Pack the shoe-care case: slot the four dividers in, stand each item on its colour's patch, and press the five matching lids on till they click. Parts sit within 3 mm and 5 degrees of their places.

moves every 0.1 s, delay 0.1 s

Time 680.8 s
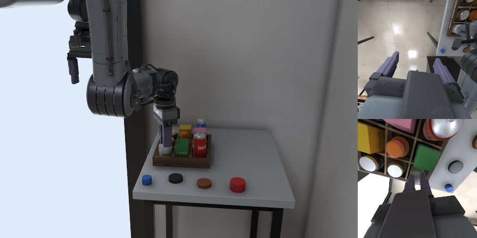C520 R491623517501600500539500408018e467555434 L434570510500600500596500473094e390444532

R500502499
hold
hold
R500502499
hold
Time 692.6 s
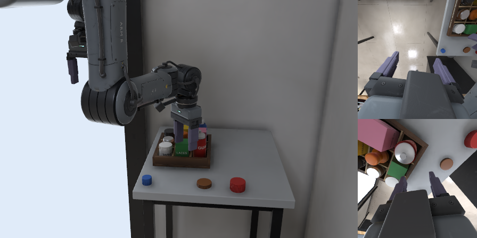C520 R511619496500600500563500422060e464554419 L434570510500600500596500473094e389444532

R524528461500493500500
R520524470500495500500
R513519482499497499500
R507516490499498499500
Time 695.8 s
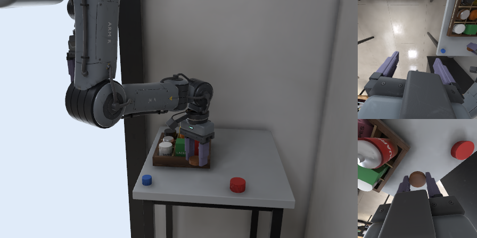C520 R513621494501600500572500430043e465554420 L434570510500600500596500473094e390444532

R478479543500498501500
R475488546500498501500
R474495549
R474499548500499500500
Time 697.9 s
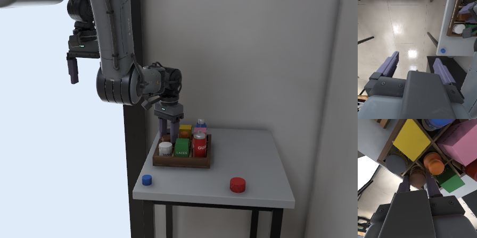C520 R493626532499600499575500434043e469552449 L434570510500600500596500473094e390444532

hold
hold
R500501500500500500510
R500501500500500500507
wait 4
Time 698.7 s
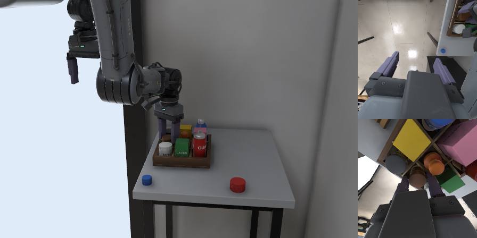C520 R493626532499600499575500434050e469552449 L434570510500600500596500473094e390444532

R500497500
R500493500
R500492500
R500493500
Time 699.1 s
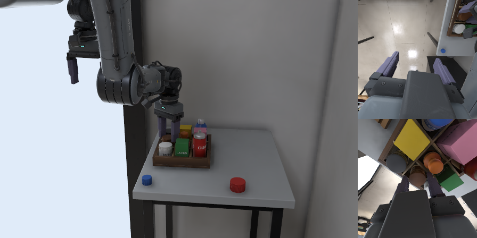C520 R493623532499600499575500434050e470552448 L434570510500600500596500473094e390444532

R500495500
R500498500
hold
R500500500500500500468
hold
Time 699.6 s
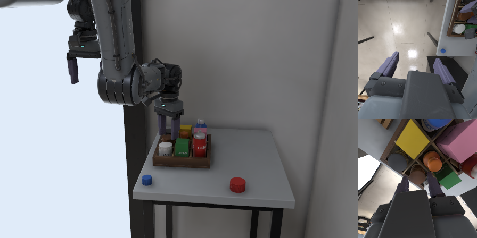C520 R493622532499600499575500434050e470552448 L434570510500600500596500473094e390444532

hold
hold
hold
hold
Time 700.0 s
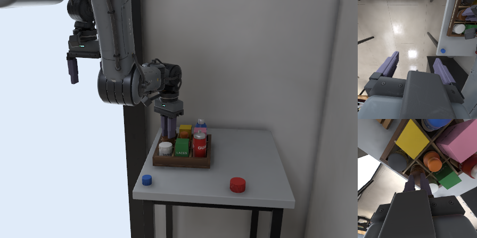C520 R493622532499600499575500434018e470552448 L434570510500600500596500473094e390444532

hold
R500501500
R500502500
R500503500
R500503500
hold
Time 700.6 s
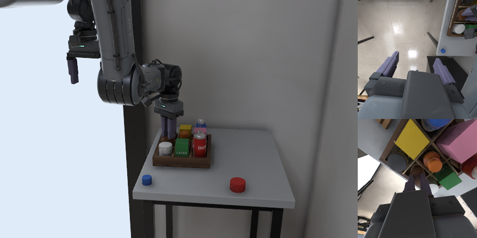C520 R493623532499600499575500434018e470552448 L434570510500600500596500473094e390444532

hold
R499506497
R499510496
R498513494
R498516492
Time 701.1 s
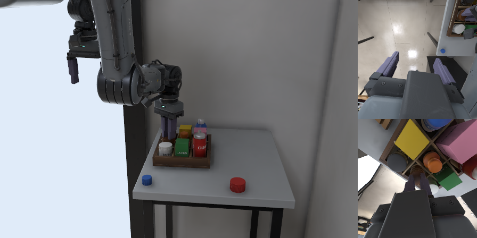C520 R493623532499600500575501434018e470552447 L435570510500600500596500473094e390444532

R498517492
R498516492
R498512494
R498508496
R499505498
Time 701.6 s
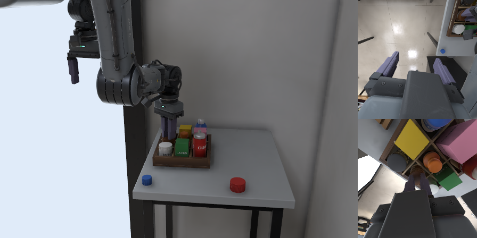C520 R493623532499600500575501434018e470552447 L435570510500600500596500473094e390444532

R499502499
hold
hold
R499495497
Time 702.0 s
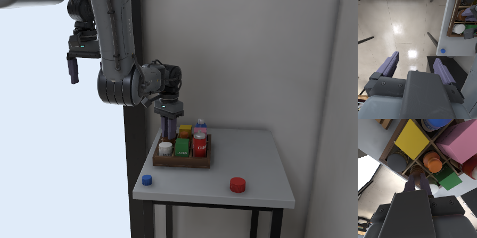C520 R493623532499600499575500434018e470552448 L434570510500600500596500473094e390444532

R497488492500499500527
R495484481500497500500
R492486469500494500500
R488494457501492499500
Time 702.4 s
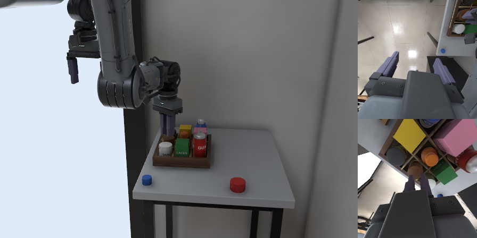C520 R491618526499600500577500436019e471554438 L434570510500600500596500473094e389444532

R485504450501491499500
R484512447500491500500
R485515449499491500500
R486516451500491500500
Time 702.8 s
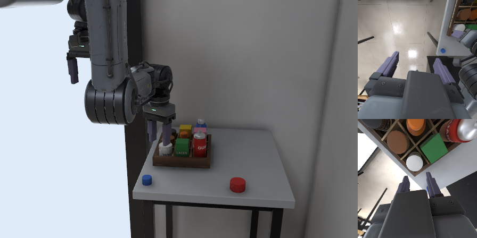C520 R485620504500600500585500447045e467554415 L434570510500600500596500473094e389444532

R487515453500491500500
R488514460500493500500
R492513470500495500500
R495513481500497500500
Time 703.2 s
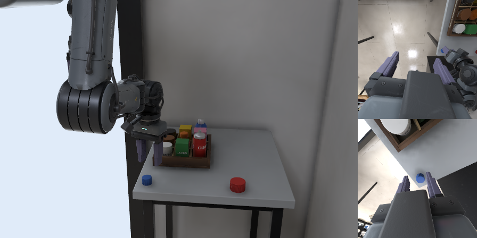C520 R480627484500600500591500458045e461549399 L434570510500600500596500473094e389444532

R497512490500498500500
R499507496
hold
hold
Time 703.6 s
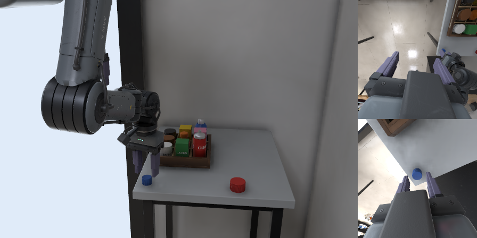C520 R479630481500600500592500460045e459548397 L434570510500600500596500473094e390444532

R499500500
hold
R500500500
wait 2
R500506501
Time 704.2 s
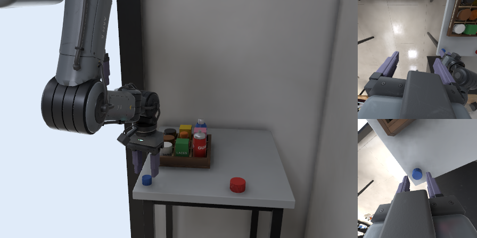C520 R479630481500600500592500460045e459548397 L434570510500600500596500473094e390444532

R500512501
R500512501
R500510500e494501506
R500507499499500500500
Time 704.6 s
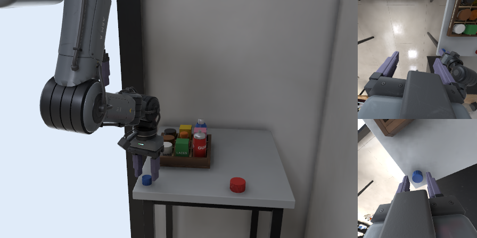C520 R479635481500600500592500460045e457549400 L434570510500600500596500473094e390444532

R500505500
hold
hold
R499500500500500500480
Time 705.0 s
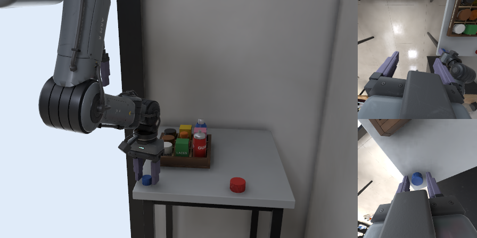C520 R479637481500600499592500460045e456549401 L434570510500600500596500473094e390444532

hold
R500500500
hold
hold
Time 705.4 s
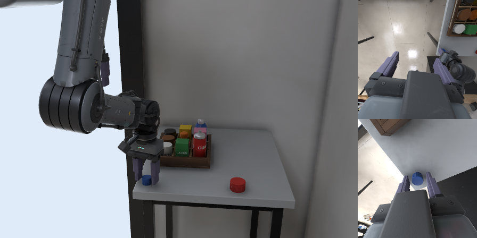C520 R479637481500600499592500460033e457549401 L434570510500600500596500473094e390444532

hold
hold
R500500500500500500496
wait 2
R502492502
R504484506
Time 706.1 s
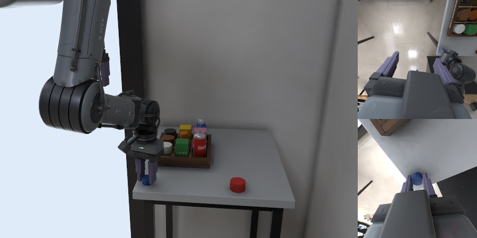C520 R479635482500600500592500460028e457549400 L434570510500600500596500473094e390444532

R511478516
R519474527
R524471535
R526470538
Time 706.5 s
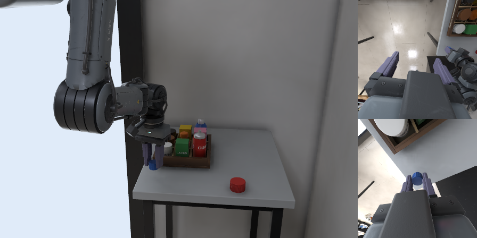C520 R486624492500600500592500460028e463552407 L434570510500600500596500473094e390444532

R527471540
R528473541
R529479543501500500500
R531484545
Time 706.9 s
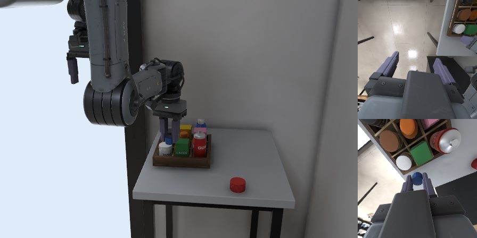C520 R499612511500600500592500460028e471555425 L434570510500600500596500473094e390444532

R531487545
R531488545
R530488544
R529489543
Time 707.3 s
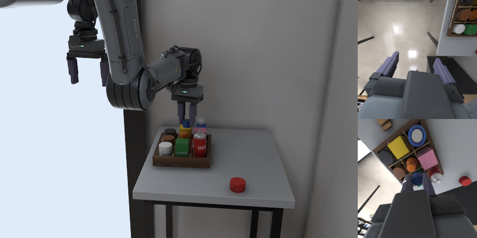C520 R512607531500600500592500460028e479552447 L434570510500600500596500473094e390444532

R525492537
R520496529
R513503519
R508508511
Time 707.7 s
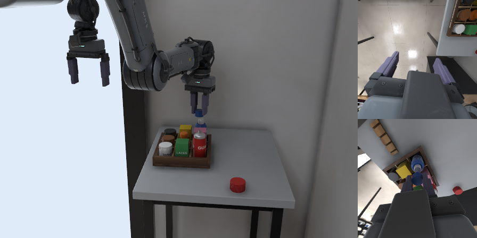C520 R521605544500600500592500460028e484546462 L434570510500600500596500473094e390444532

R503506504
hold
hold
hold
hold
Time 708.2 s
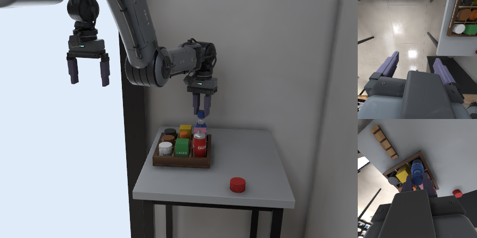C520 R522607545500600500592500460028e484546463 L434570510500600500596500473094e390444532

R499507499
R498513498499500499500
R499512498
R500508499500500500500
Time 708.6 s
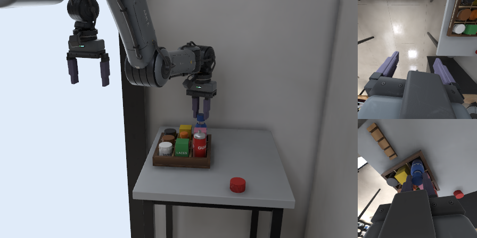C520 R521611545501600499592499460028e484546463 L434570510500600500596500473094e390444532

R500505500
R500504501
R500503500
hold
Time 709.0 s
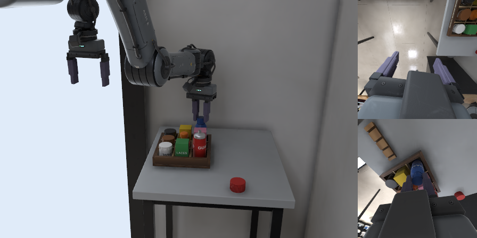C520 R521612545500600500592499460028e484545464 L434570510500600500596500473094e390444532

hold
hold
R500501500500500500510
R500501500500500500507
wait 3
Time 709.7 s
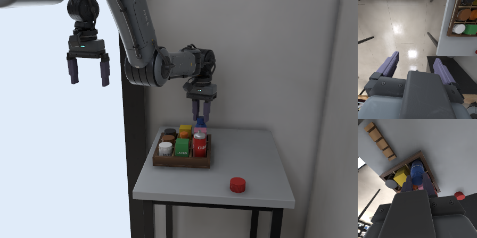C520 R521613545500600500592500460034e484545464 L434570510500600500596500473094e390444532

hold
R500497500
R499492500
R500490499
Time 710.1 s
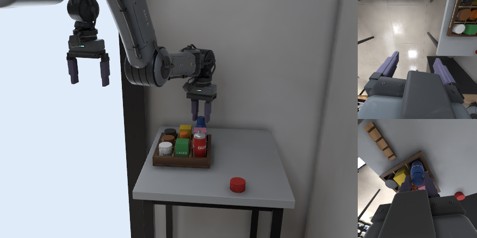C520 R521612545500600500592500460035e484546463 L434570510500600500596500473094e390444532

R500491500
R500494500
R500497500
hold
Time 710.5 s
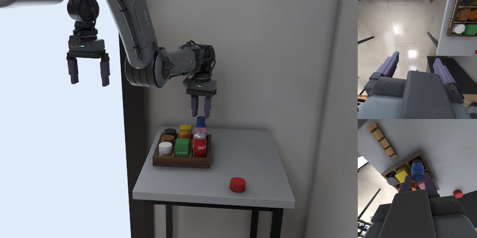C520 R521608545500600500592500460035e484546463 L434570510500600500596500473094e390444532

hold
R500500501500500500465
hold
hold
hold
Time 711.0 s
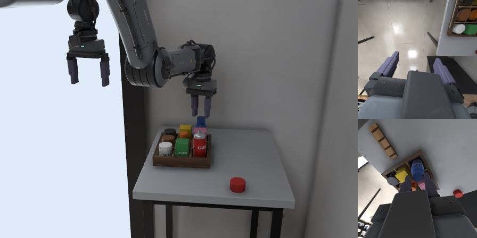C520 R521608545500600500592500460035e484546463 L434570510500600500596500473094e390444532

hold
hold
hold
hold
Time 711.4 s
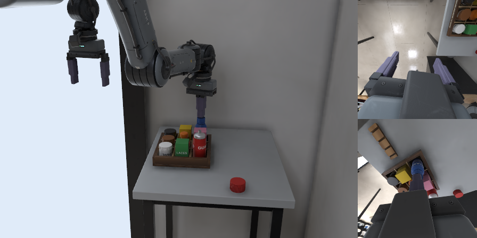C520 R521608545500600500592500460000e484546463 L434570510500600500596500473094e390444532

hold
R500502500
R500504499
R500504499
hold
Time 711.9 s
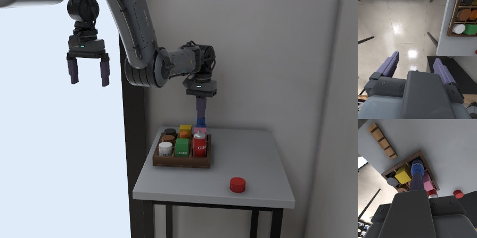C520 R521609545500600500592500460000e484546463 L434570510500600500596500473094e390444532

hold
R499506497
R498510495
R497514493
R496516492
R496517491
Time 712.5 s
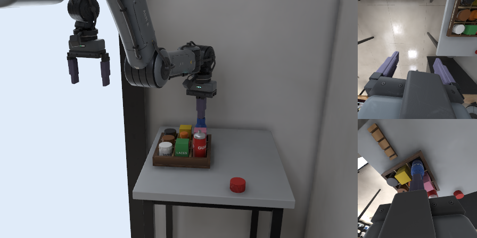C520 R521610545501600501592500460000e484546462 L435570510500600500596500473094e390444532

R496516491
R497512494
R498508496
R499505498
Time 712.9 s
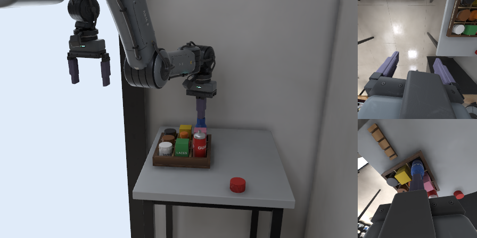C520 R521610545501600501592500460000e484546462 L435570510500600500596500473094e390444532

R500502499
hold
hold
R501496493500500500540
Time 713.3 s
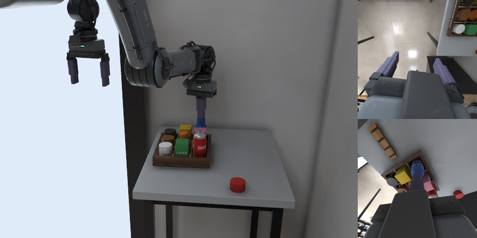C520 R521609545500600500592500460000e484546463 L434570510500600500596500473094e390444532

R504491486500501500540
R509492472500502500540
R514496458500503500540
R517499447500504500540
